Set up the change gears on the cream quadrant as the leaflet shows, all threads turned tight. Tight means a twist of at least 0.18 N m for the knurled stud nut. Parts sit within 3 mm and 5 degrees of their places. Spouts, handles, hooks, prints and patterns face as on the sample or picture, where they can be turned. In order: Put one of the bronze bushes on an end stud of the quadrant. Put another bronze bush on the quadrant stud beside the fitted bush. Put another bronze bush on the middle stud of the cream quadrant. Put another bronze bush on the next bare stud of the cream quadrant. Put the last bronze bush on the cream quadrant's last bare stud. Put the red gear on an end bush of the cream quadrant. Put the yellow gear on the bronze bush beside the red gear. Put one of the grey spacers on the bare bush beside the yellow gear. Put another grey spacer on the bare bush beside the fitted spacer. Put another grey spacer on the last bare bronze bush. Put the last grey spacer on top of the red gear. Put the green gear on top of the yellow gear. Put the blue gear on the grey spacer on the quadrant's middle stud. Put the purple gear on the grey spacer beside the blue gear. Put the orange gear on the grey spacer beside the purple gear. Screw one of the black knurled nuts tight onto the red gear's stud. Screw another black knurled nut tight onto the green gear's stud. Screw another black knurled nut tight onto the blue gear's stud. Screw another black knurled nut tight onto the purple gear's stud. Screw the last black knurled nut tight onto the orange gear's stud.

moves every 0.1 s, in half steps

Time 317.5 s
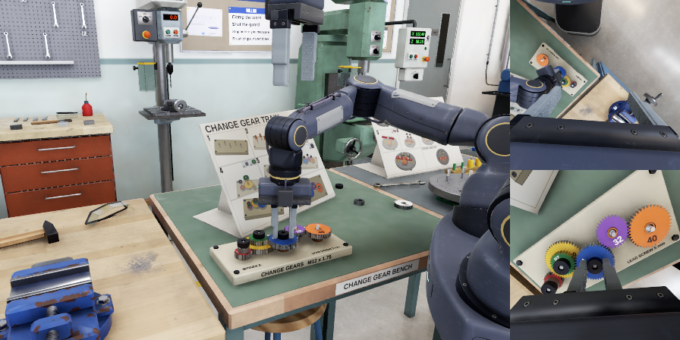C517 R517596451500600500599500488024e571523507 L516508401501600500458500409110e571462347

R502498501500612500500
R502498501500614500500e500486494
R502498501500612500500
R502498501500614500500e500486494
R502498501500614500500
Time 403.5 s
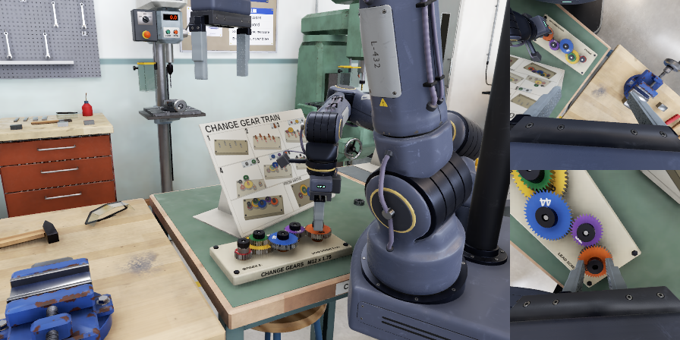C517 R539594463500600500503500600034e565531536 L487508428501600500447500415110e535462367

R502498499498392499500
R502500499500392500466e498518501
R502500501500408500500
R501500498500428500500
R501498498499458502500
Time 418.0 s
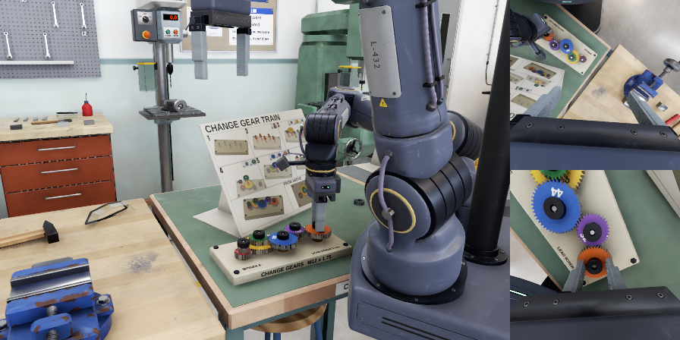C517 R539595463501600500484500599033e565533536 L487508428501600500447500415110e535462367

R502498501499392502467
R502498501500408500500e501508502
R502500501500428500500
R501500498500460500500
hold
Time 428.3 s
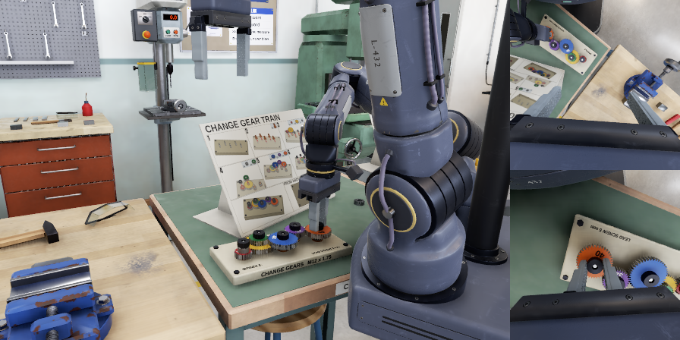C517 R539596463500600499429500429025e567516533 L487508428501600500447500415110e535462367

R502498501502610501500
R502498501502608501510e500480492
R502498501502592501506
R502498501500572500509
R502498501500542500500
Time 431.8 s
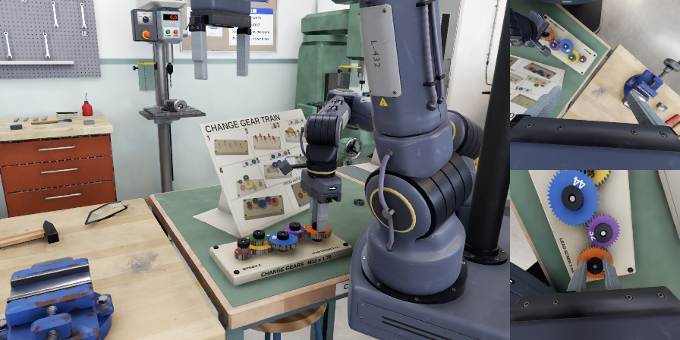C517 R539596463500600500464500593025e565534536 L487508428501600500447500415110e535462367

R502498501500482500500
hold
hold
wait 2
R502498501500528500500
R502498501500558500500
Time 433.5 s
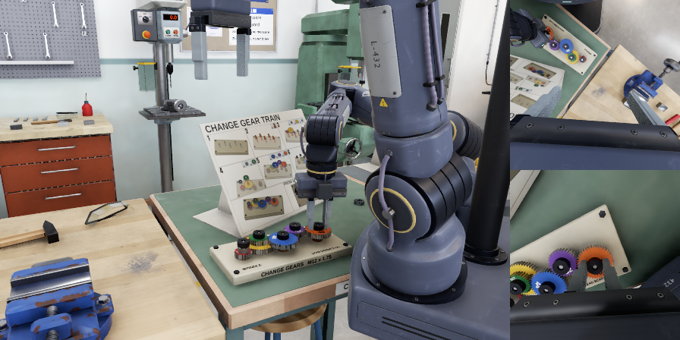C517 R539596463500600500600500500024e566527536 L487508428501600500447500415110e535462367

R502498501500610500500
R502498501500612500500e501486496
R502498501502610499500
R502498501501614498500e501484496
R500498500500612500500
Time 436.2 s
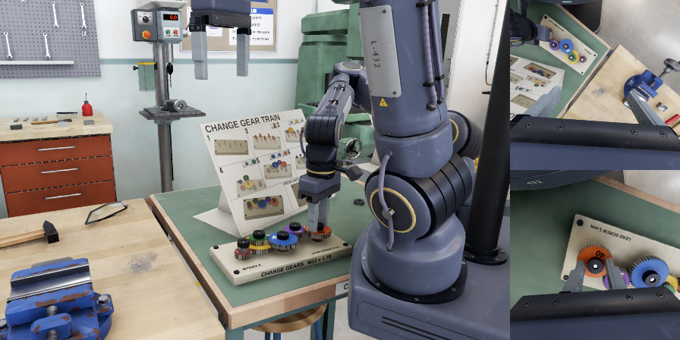C517 R539596463500600500435500424034e566516533 L487508428501600500447500415110e535462367

R504472499e510490503
R513448499500500500536e522472502
R527426501e537454502
R539414501e549448504
R545408503e556446502
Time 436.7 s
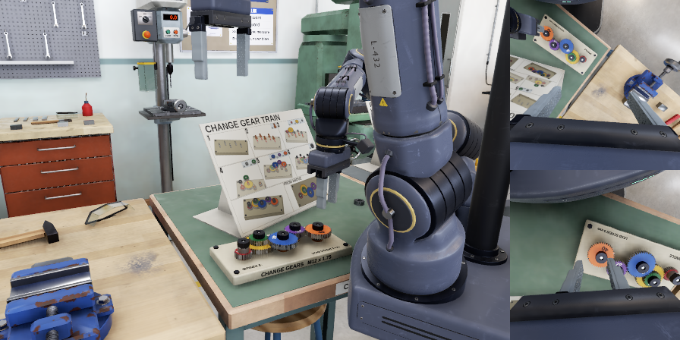C517 R544579464500600500435500424046e574507534 L487508428501600500447500415110e535462367

R546412501e558452502
R544420500e554460501
R537434500e546470501
R527450501e534480499
R516470501
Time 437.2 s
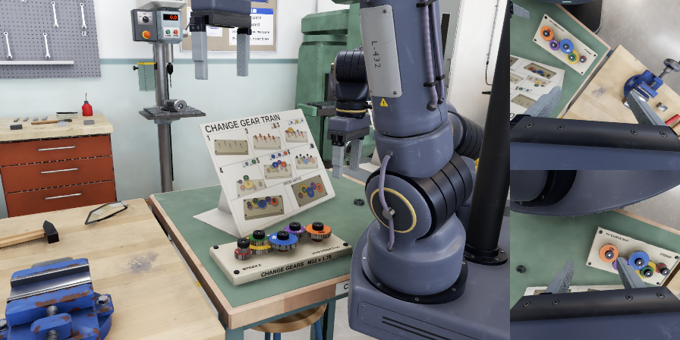C517 R553562464500600500435500424070e587497534 L487508428501600500447500415110e535462367

hold
hold
hold
hold
hold
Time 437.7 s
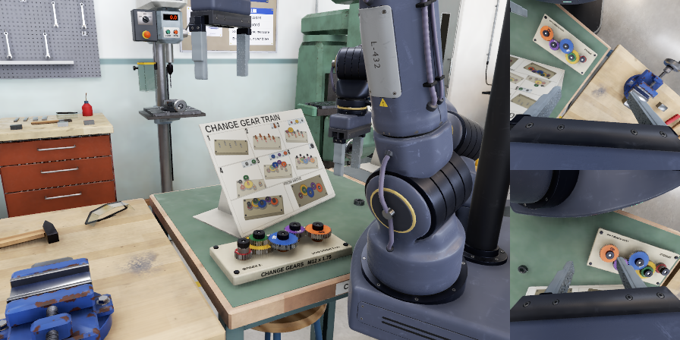C517 R554561464500600500435500424070e588497534 L487508428501600500447500415110e535462367

hold
hold
hold
hold
hold
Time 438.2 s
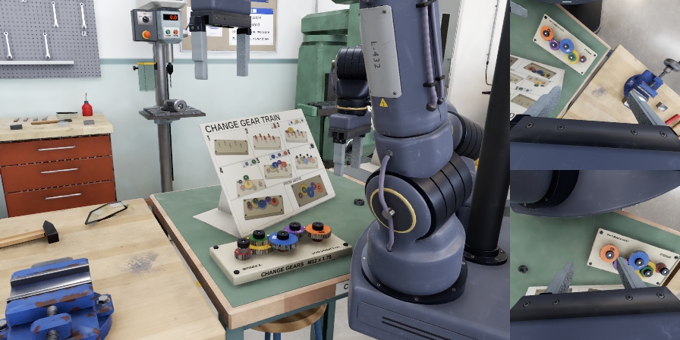C517 R554561464500600500435500424070e588497534 L487508428501600500447500415110e535462367

done
